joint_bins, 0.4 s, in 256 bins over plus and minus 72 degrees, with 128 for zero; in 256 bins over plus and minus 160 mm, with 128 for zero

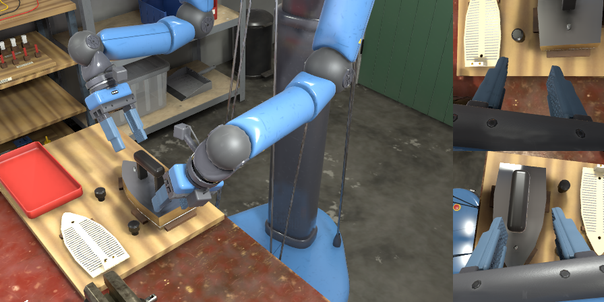R joints 12 -4 106 40 -96 85, 442 -148 943, 18 61 -77, 98 -7 18, 56. L joints -6 15 80 36 -89 66, 532 37 918, 3 -59 -80, -85 41 -33, 49. Torso joints 785. Base. Camera 1129 570 1623, -67 -45 -59, -55 84 -1

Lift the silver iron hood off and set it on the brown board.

126 124 130 133 132 154 153 137 123 130 140 126 170 134 128 128 128 128
